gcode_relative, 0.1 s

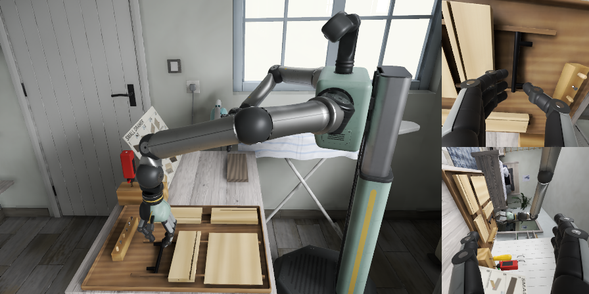R 473 111 241, -18 98 1, 1 0 100, 126, tips 0 -75 145, 23 74 147, 0 74 147, -23 74 147. L 530 609 72, 1 -3 -100, 94 33 0, 26, tips 0 22 145, 23 -21 147, 0 -21 147, -23 -21 147. Base. Camera 76 1222 725, 33 -84 -42, -93 -36 -2

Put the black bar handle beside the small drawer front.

T2 G91 G1 X0.3 Y-0.9 Z-2.2 A0.0 B0.0 C0.0 S25.7
